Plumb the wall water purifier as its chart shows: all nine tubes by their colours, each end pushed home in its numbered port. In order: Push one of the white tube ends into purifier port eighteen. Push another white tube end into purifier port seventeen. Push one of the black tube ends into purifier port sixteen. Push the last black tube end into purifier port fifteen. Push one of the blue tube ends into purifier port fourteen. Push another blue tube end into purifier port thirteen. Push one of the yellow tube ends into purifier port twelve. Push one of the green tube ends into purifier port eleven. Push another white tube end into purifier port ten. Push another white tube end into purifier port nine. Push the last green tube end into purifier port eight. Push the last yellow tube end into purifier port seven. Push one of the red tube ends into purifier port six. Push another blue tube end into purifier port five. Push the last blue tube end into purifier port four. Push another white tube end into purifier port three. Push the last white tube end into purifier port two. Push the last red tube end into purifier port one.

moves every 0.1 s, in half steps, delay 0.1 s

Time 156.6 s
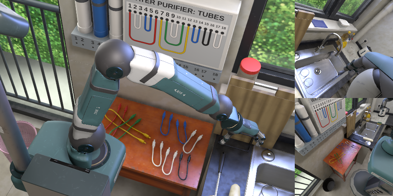C552 R589769416500600499600500504096t515488623i521606624m504606625e486668410

hold
B499500497
B498500491
B496500480
B494500470
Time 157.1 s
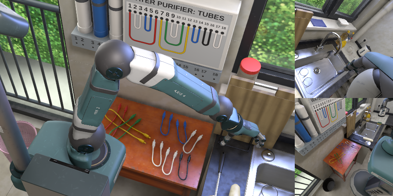C552 R589769414500600499600500502096t515488623i521606624m504606625e486668410

R500500497 B491500460
B489500451
R500500497 B487501442
B485501435
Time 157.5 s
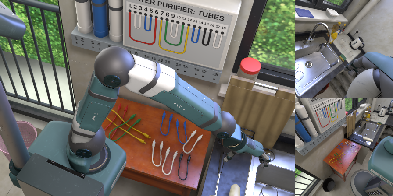C552 R588769390500600499599500488096t515488623i521606624m504606625e486668401

B484501429
B483501424
B482501419
B481501417
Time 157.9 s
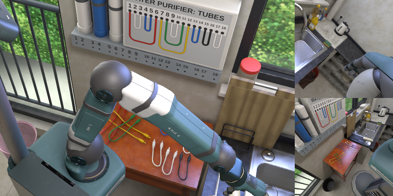C552 R583769361500600499595500470096t515488623i521606624m504606625e485668392

R500498497 B481502415
B481502413
R498500499 B481502414
B481502418
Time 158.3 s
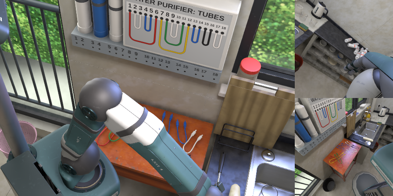C552 R567769324500600499585500447096t515488623i521606624m504606625e480668378

B482502420
B483501424
B485501430
R502500501 B486501436
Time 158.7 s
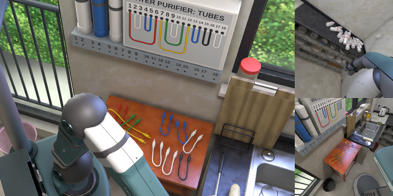C552 R546769295499600499571500430096t515488623i521606624m504606625e472668367

B487501443
B489501452
B491501461
R502500501 B494501471
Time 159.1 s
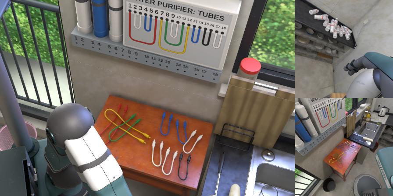C552 R525769277499600499558500419096t515488623i521606624m504606625e464668359

B496501481
R502500501 B498500491
R502500501 B499500501
B499500512
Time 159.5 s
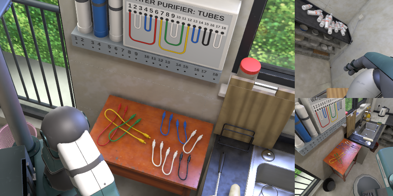C552 R521769274499600499556500417096t515488623i521606624m504606625e462668358

B498500524
R499500502 B497500535
R499500502 B497500545
B497500554
